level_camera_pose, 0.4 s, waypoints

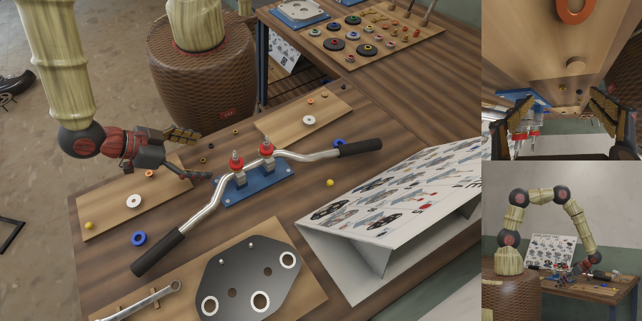R -143 542 399, 70 66 28, -37 -1 93, 117. Camera 1422, -6 82 57, 100 7 0
R464635350570566528463499593117

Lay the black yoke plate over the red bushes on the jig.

R464630350570566528463499593117
